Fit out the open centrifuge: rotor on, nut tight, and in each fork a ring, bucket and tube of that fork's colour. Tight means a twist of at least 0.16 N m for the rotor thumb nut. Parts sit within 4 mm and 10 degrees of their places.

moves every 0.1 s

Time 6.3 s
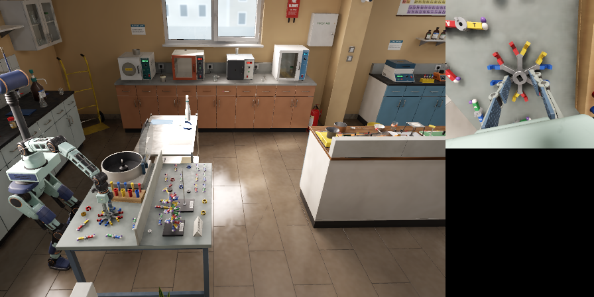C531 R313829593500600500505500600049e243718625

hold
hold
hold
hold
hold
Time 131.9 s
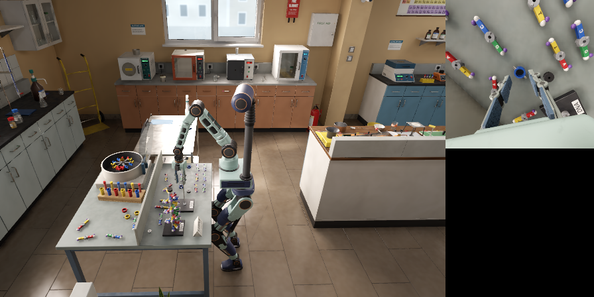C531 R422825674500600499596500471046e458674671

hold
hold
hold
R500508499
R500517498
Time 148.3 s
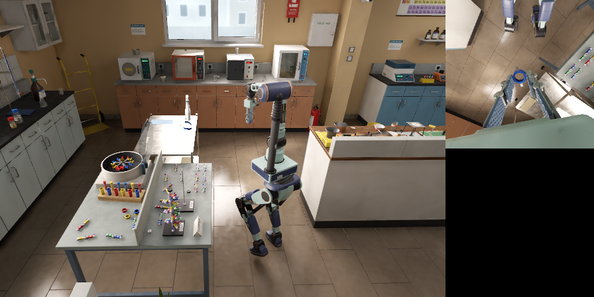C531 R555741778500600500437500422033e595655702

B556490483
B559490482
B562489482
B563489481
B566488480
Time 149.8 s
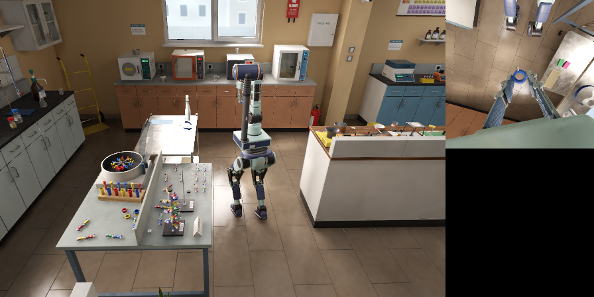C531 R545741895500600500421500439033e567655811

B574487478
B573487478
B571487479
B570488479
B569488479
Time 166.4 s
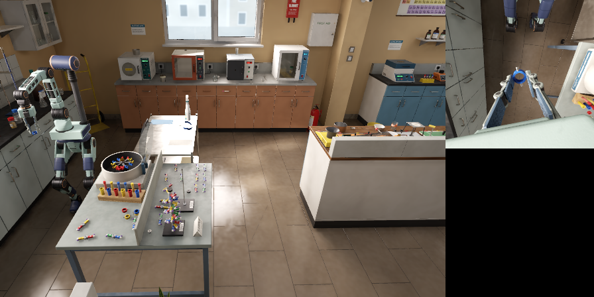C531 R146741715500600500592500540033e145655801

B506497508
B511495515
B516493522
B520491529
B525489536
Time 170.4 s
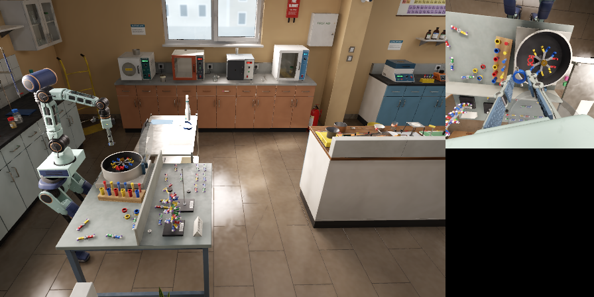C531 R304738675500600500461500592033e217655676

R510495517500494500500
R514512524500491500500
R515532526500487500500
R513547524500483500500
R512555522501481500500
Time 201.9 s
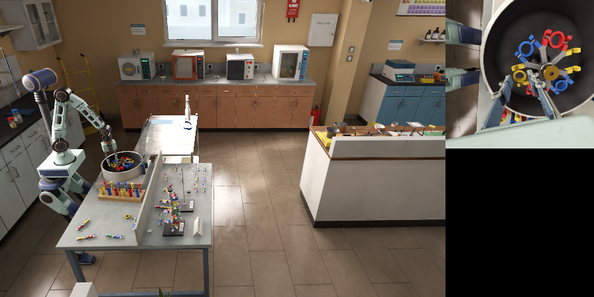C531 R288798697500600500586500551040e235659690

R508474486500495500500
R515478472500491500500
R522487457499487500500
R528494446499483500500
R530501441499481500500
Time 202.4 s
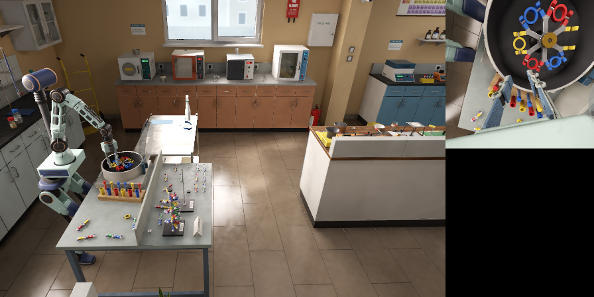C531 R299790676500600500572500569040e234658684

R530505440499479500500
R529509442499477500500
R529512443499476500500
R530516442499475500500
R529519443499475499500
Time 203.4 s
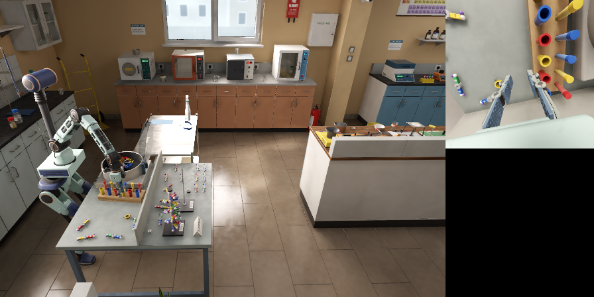C531 R330808615499600500493500600040e272682658

R529523447500479499500
R528526449500481499500
R525529455499483499500
R517530470499488499500
R510527485499492498500
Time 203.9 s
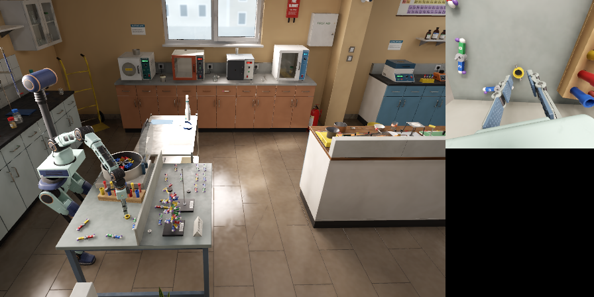C531 R341823592499600501464499593040e282705638

R505516496
hold
R501500501
hold
hold
hold
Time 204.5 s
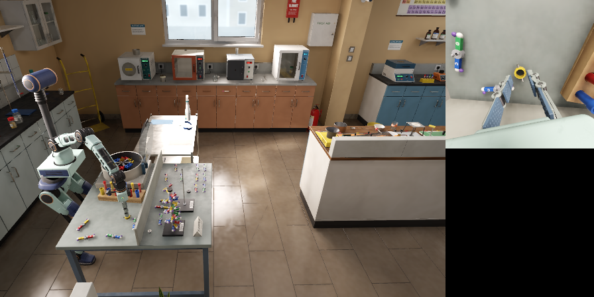C531 R342825592500600500462500592040e283708637

R500509501
R500517501500501500500
R500519501
R500514500
R500508500
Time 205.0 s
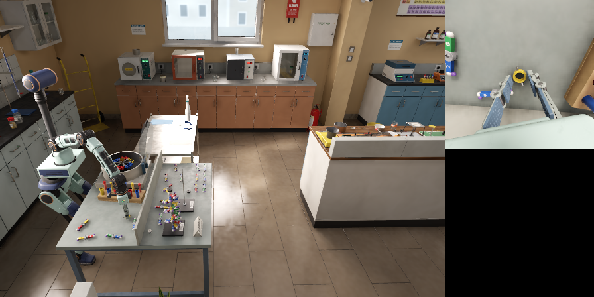C531 R342832592500600500463500593040e284712636

R500503500
hold
hold
R500500500500500500489
hold
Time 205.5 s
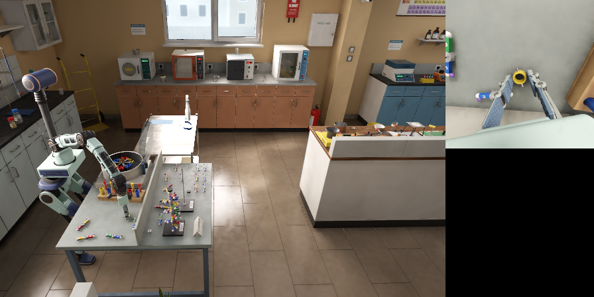C531 R342833592500600500463500593039e284712636

hold
R500500500500500500492
hold
hold
R500498501500500500504
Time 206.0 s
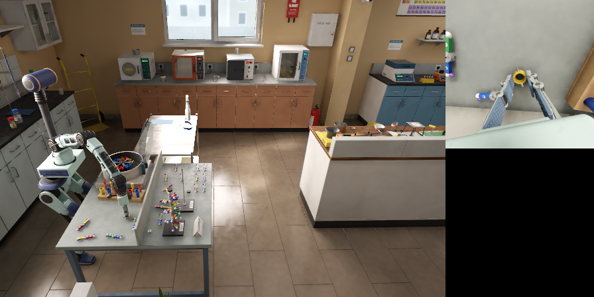C531 R342833592500600500463500593033e284712636

R499488503
R498477508
R493467521
R489463535
R486463545500501501500
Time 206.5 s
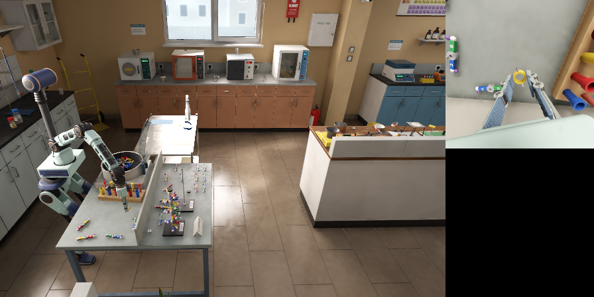C531 R339820601501600500463501593033e280698643

R485466550
R486469552501501501500e483464536
R486471553501501501500
R487473556
R488475558500501501500
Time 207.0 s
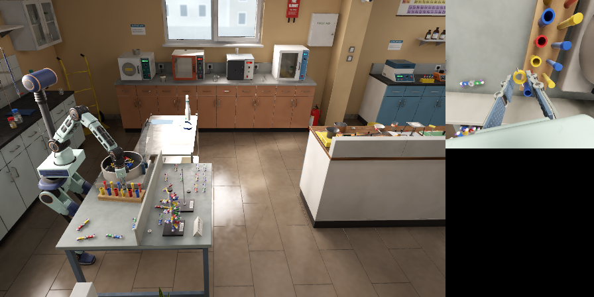C531 R332803630501600500465501593033e270678662

R490479557
R491481559501502501500
R491482559
R490483560501501501500
R488484560
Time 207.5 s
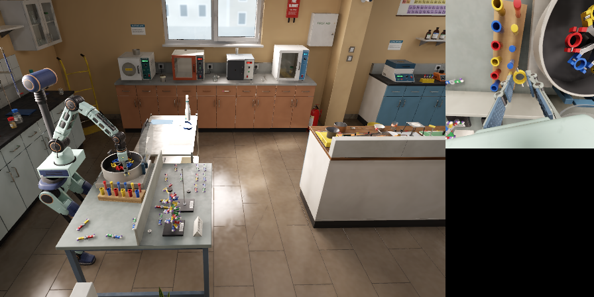C531 R326792661501600499467501594033e258669677

R487486560501501501500
R487487561
R488490560501501500500
R488494560
R490498561500501500500
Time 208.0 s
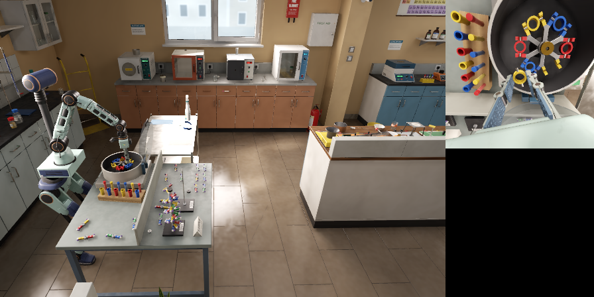C531 R320786694500600500468500595033e249664687

R491506556
R493514547
R496520531
R499522516
R500515506
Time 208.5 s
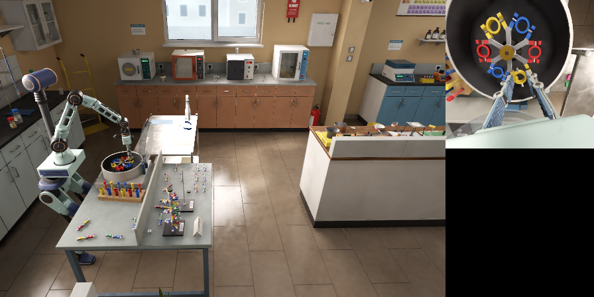C531 R317794714500600499469501595033e252667695

R499505501501501500500
hold
hold
R501502500500494500500
R500505501500489500500
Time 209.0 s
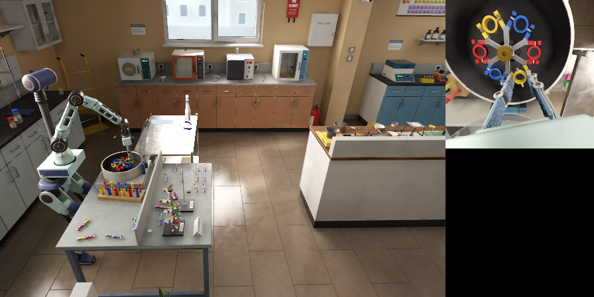C531 R316795715500600500467500594033e253668695

R500509501500492500500
R500512500
R500512500
R500510500
hold
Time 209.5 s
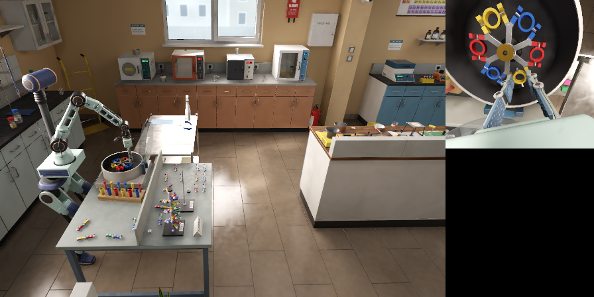C531 R317799715500600500460500592033e256669696

R499509500
hold
hold
R500499500
R500491500
R500485500
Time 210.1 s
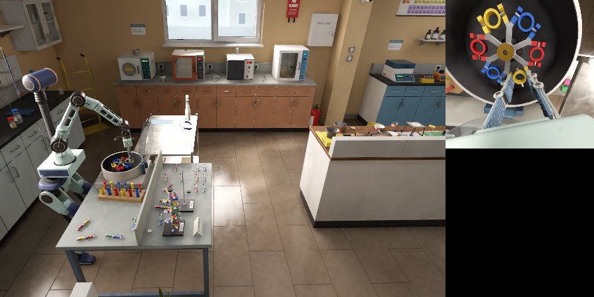C531 R317798715500600500460500592033e255669695

R500486500
R501493500
hold
hold
hold
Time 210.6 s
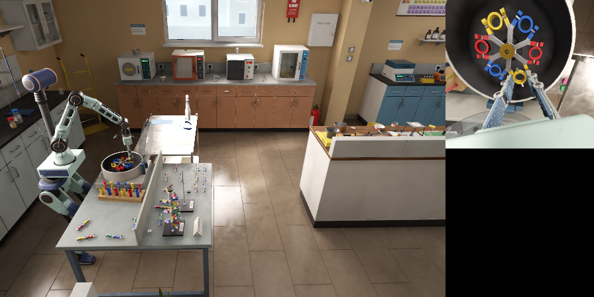C531 R317794715500600500460500592033e253667694

R499503500500488500500
R499506500500478500500
R500510500500483500500
R501513500
R500514500
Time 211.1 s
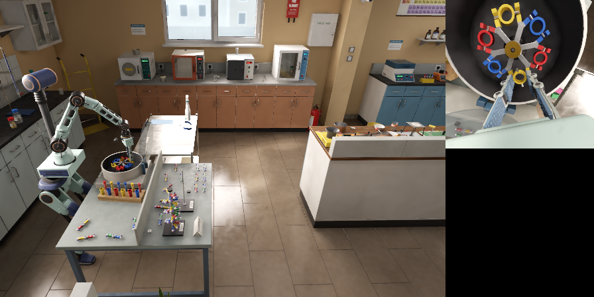C531 R317798715500600500441500581033e255669694

R500512500
R500509500
hold
hold
R500499500
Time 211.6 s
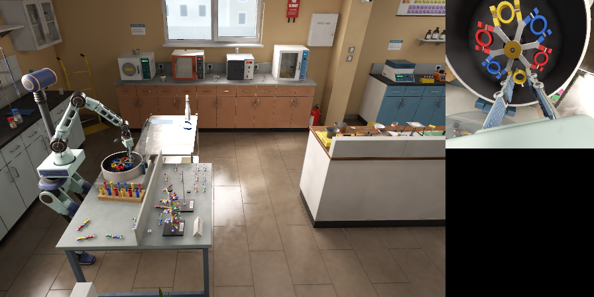C531 R317799715500600500441500581033e257669694

R500491500
R500485500
R500486500
R500493500
hold
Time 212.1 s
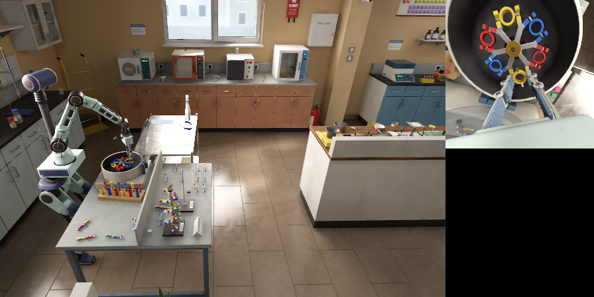C531 R317794715500600500442500581033e253667693

hold
R500503500500488500500
R499506499500479500500
R499510499500484500500
R500513500e506505505
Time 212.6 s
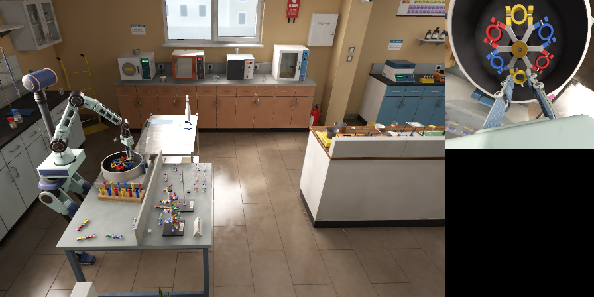C531 R317796715500600500426500568033e255668692

R500514501
R500512501
R500509500
hold
hold
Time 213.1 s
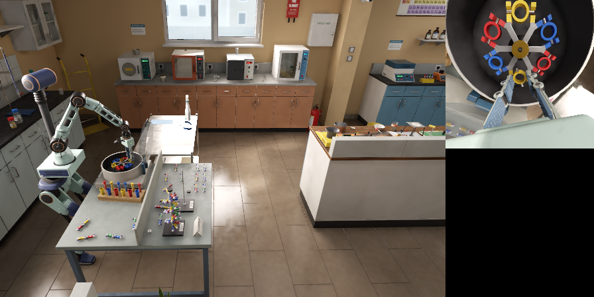C531 R317799715499600500426499567033e257670694

R500499500
R500491500500500500500
R500485500
R500486500
R500493500
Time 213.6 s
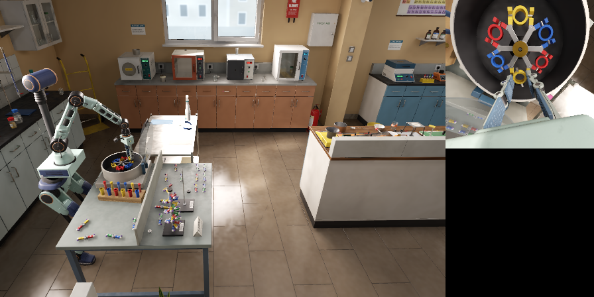C531 R317794715500600500426499567033e254668692

hold
hold
R500503500500488500500
R500506500500479500500
R500510500500485500500
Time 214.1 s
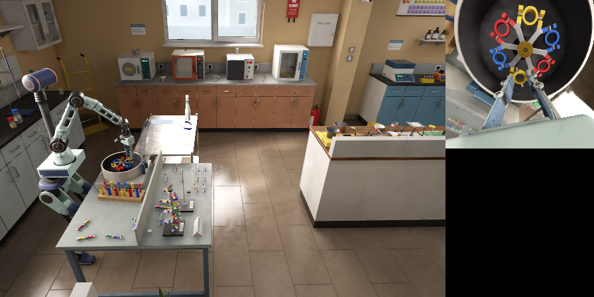C531 R317796715499600500415499552033e255668692

R500513500500494500500
R500514500
R500512500
R500509500
hold
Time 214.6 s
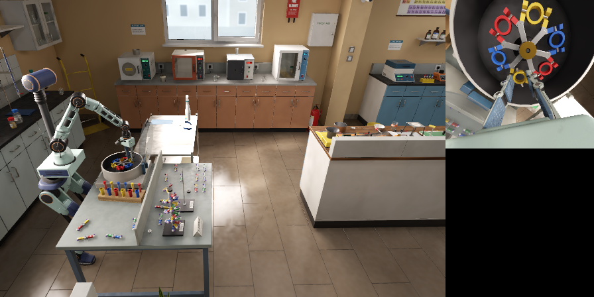C531 R317799715499600500413499550033e258670692

hold
hold
R500499500
R500491500500500500500
R500485500
R500486500
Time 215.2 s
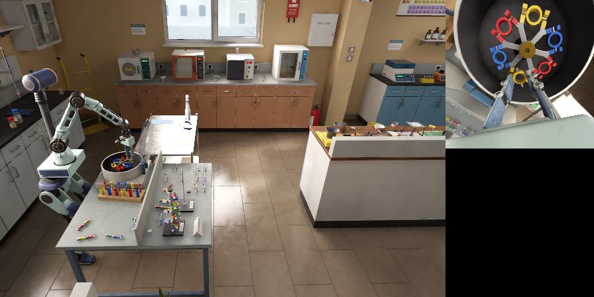C531 R317796715499600500413499550033e255668691

R500493500
hold
hold
hold
R500500500500496500500
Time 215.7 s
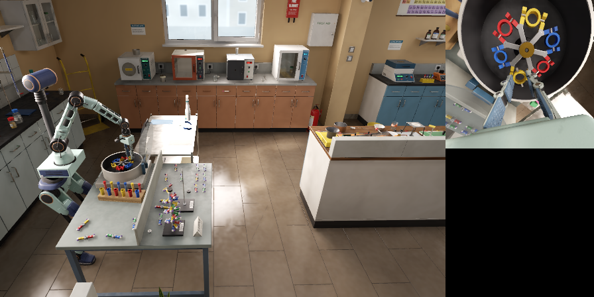C531 R317794715499600500413499549033e254668691

R500499500500492500500
R500499500500490500500
R501499500500490500500
R500500500500490500500
R500500500500491500500
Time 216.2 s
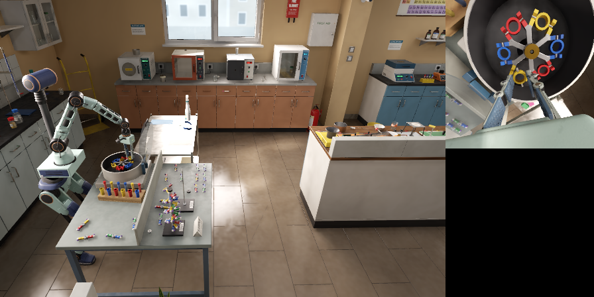C531 R317794715499600500405499533033e255668690

R500500499500491499500
R500500499500490499500
R499501499500490500500
R500501500500490500500
R500501500500490500500
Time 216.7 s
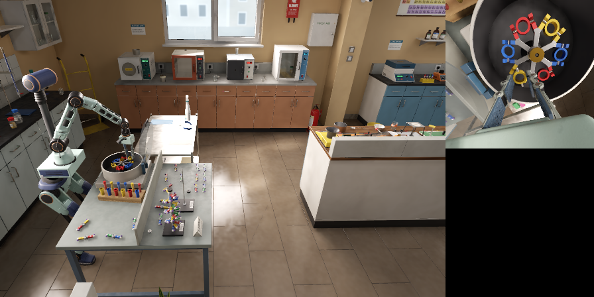C531 R317794715499600500401499515033e255668689

R500500500500490500500
R500500500500490500500
R500500500500490500500
R500501500500491500500
R500501500500491500500
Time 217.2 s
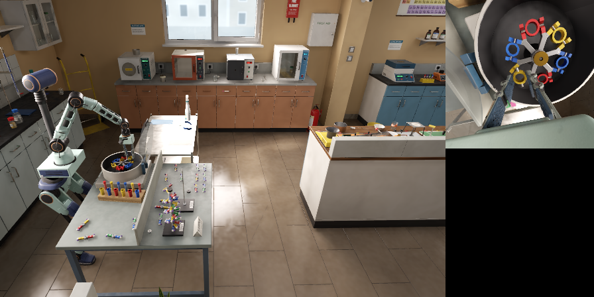C531 R317794715499600500400499496033e255668687

R500501500500490500500
R500500500500490500500
R500500500500490500500
R500500500500490499500
R500501501500490499500
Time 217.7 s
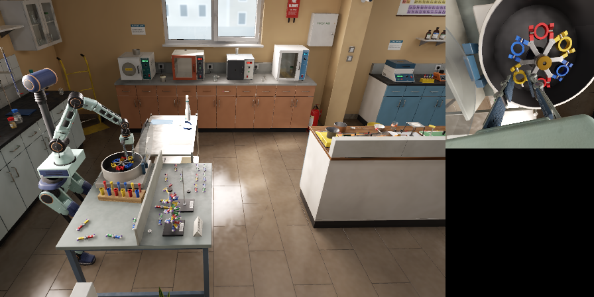C531 R317795715500600500403500478033e256668686

R500500501500490500500
R501500500500490500500
R501501500500490500500
R500501500500490500500
R500501500500490500500
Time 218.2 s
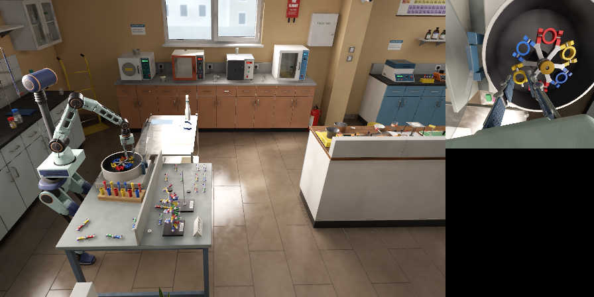C531 R317795715500600500409500459033e257668685

R500501500500491500500
R500501501500492500500
R500500500500495500500
hold
hold
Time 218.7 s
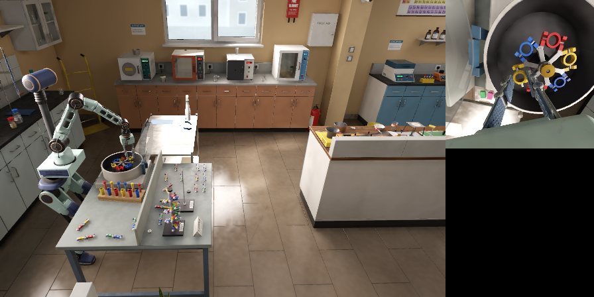C531 R317795715500600500413500451033e257668684

hold
R500502500500499500500
R499505500
R499509500
R500512500
R500512500
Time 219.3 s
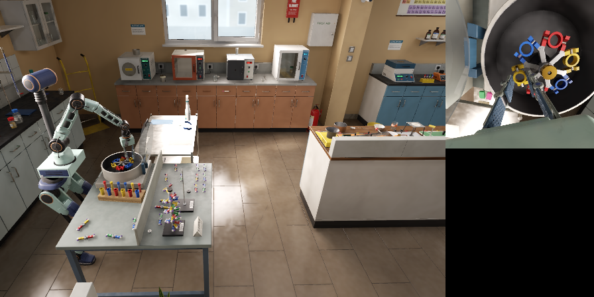C531 R316799715500600500413500450033e259670685

R500510500
R500506500
hold
hold
hold
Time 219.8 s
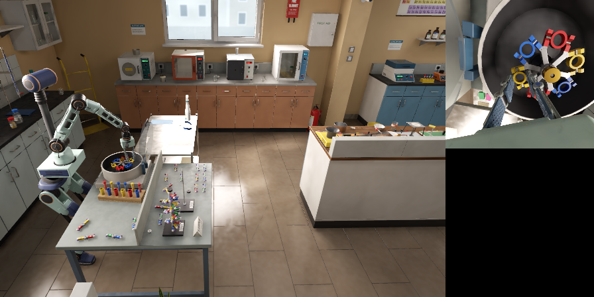C531 R317801715500600500413500450033e261671685

R500500500500500500510
R500500500500500500507
hold
hold
R500493500
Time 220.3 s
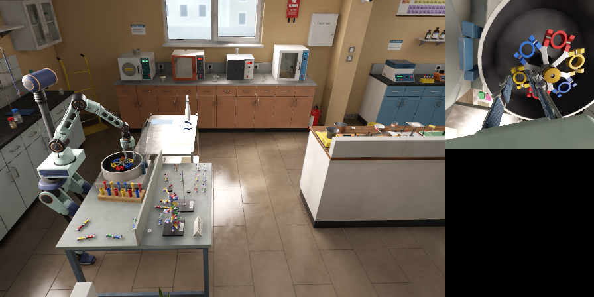C531 R316801715500600500413500450040e261671685

R500480500500502500500
R501472496500505500500
R503473488500508500500
R503480475500513500500
R500487460500518500500
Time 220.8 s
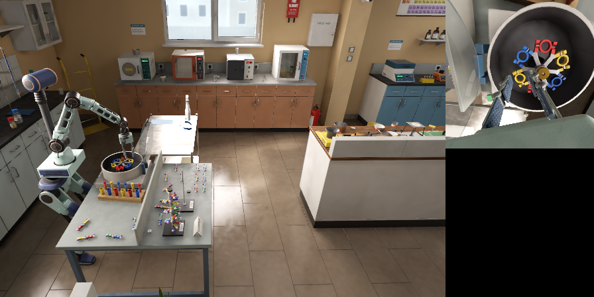C531 R317789707500600500407500464040e253666682

R496492450500522500500
R494496447500525501500
R492498450500525501500
R491500451500525500500
R488501453499526500500
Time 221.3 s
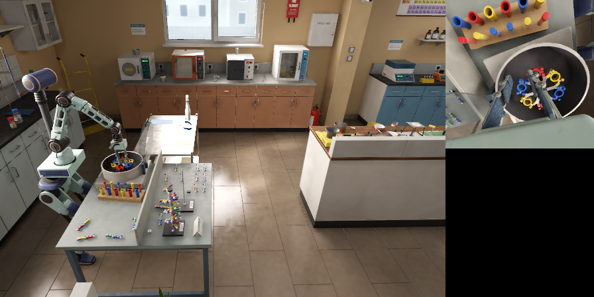C531 R313787680501600501401500510040e245662675

R486503454499526500500
R484507457500526501500
R481511456500526501500
R481514456499526500500
R481515454499526500500
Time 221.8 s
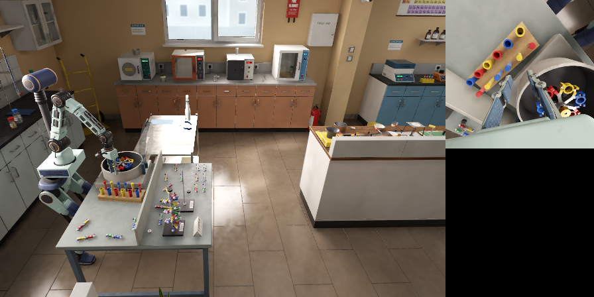C531 R304793657500600501417500556040e242661671

R483519454499525500500
R485526455500523501500
R490528465500518500500
R495528479499513500500
R498521491499508500500
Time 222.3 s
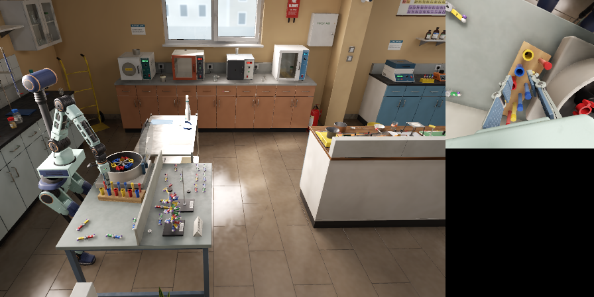C531 R298806639500600501441499581040e250665663

hold
R500501500
hold
hold
hold
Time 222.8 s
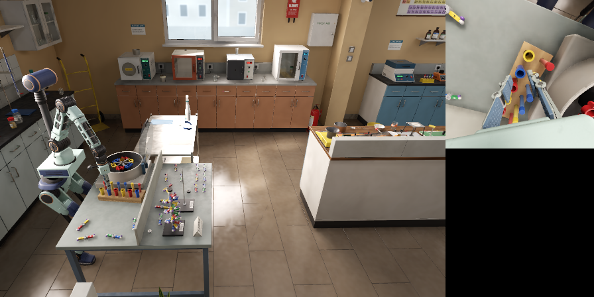C531 R298807639500600500442500582040e252666662

R499506501
R498511501e509504501
R498513501
R499510500
R500506500
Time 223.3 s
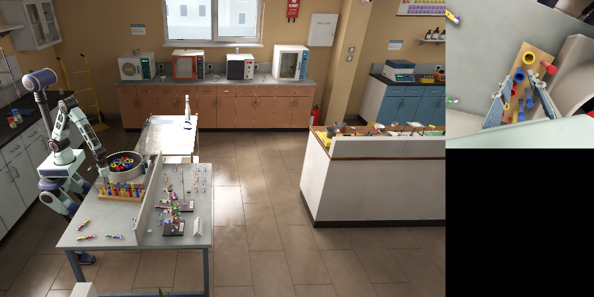C531 R297812639500600500442500582040e255668662

hold
R500500500
hold
R500500500500500500484
R500500500
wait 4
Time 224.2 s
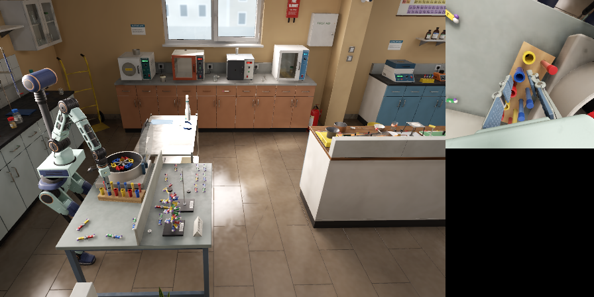C531 R297812639500600500442500582035e256668662

hold
R500500500500500500493
R500498500
R500488500
R500475501
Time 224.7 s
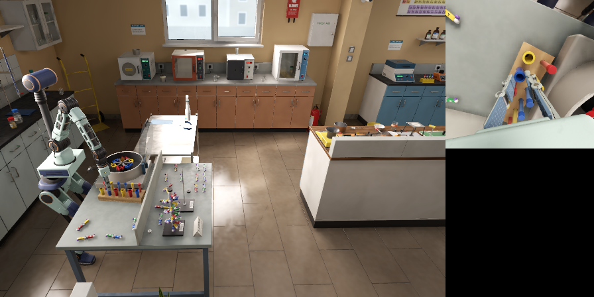C531 R297810639500600500442500582027e254667662

R500462503
R500452506
R499447513
R498447522
R497453534
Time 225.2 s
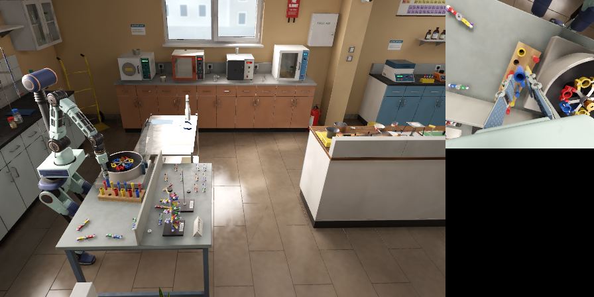C531 R297786645501600500442500582027e235659670

R497461545
R496472553
R496480558501499501500
R495487560
R493491561
